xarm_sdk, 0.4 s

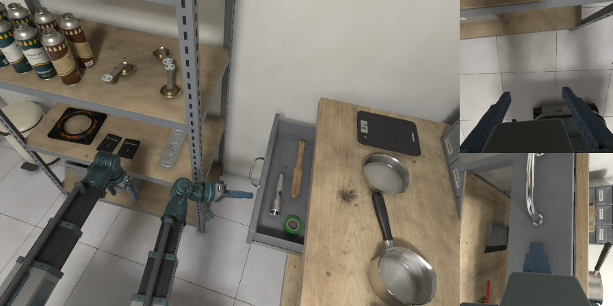R 702 -309 767, 35 -88 -33, -5 -36 93, 0. L 651 170 607, 0 0 -100, 0 -100 0, 80. Camera 223 -311 1653, 58 10 -81, 25 -97 6
right.set_servo_cartesian([701.9, -309.4, 767.2, 109.3, -9.6, 18.5])
right.set_gripper_position(0)
left.set_servo_cartesian([651.1, 170.3, 606.6, -180.0, 0.1, 0.0])
left.set_gripper_position(850)

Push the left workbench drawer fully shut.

right.set_servo_cartesian([702.3, -382.6, 767.3, 109.4, -9.7, 18.5])
left.set_servo_cartesian([651.1, 170.3, 606.3, -180.0, 0.1, 0.0])
